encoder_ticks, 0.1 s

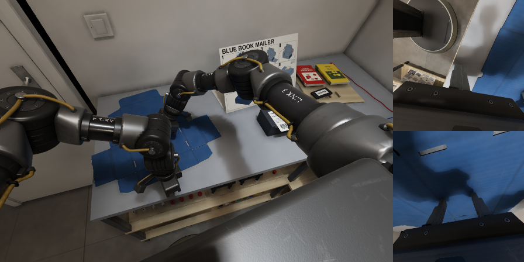R joints 79 12 -113 61 -40 20 52, 606 -52 18, -3 47 -88, -100 -6 -1, 59. L joints 84 -8 -114 101 -67 -7 112, 355 -26 42, -7 0 -100, 100 6 -7, 0. Torso joints 781. Base. Camera 118 -27 669, 56 -23 -80, -37 -93 0
2943,2184,759,2740,1590,2278,2645,59,3001,1961,756,3202,1282,1971,3320,0,781,0,0,2048

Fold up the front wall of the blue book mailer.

2941,2231,760,2851,1604,2215,2676,60,3001,1961,755,3201,1282,1971,3319,0,781,0,0,2048
